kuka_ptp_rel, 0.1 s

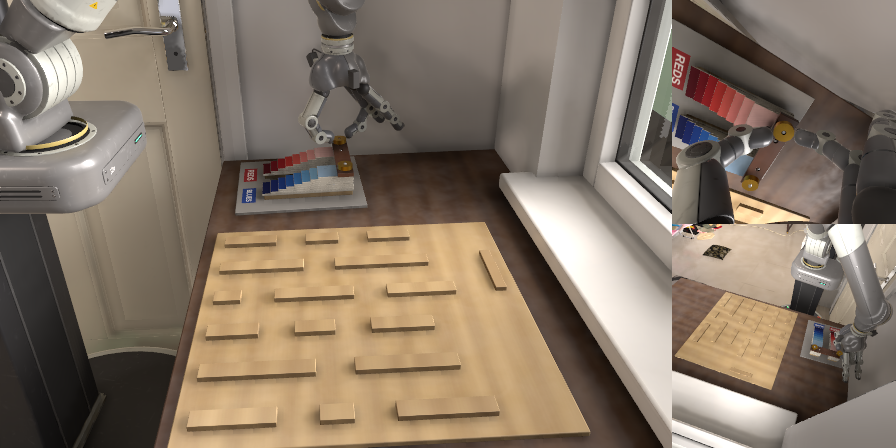R joints 7 42 51 108 -56 59 16, 499 286 73, 0 2 -100, 84 54 1, 26, tips 0 -26 158, 30 119 162, 0 23 160, -30 122 159. Torso joints 653. Camera 549 -877 548, -5 86 -50, 100 4 -2

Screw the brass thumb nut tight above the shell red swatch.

PTP_REL {A1 -0.04, A2 0.07, A3 -0.05, A4 -0.08, A5 0.00, A6 0.03, A7 -0.06}
GRIP(24.4)
